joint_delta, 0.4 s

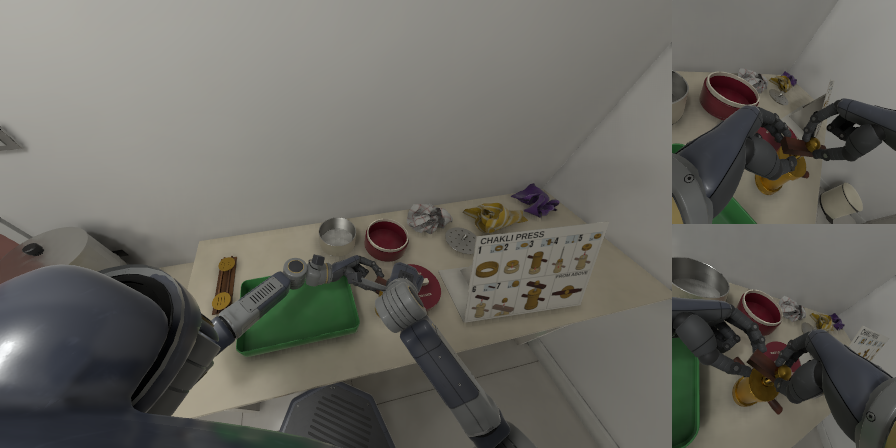R joints 23 17 -75 109 -21 -90 58, 425 -27 172, 12 -1 -99, 99 -12 12, 18, tips 12 31 123, 24 60 124, 5 67 125, -10 43 56, -22 42 51. L joints 85 24 -107 83 108 -42 -16, 435 26 152, -15 -94 -30, -99 16 0, 30, tips 15 -26 125, 24 -70 125, 7 -70 126, -10 -40 66, -21 -39 60. Torso joints 702. Base. Head 20 49. Camera 106 28 760, 62 23 -75, 35 -94 0

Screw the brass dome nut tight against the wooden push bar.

R495502504500501492504504t499498500i499502500m501503500r500500500l501500500 L503501497502500500500496t500500500i499504500m500504499r500500500l500500500 B500500500
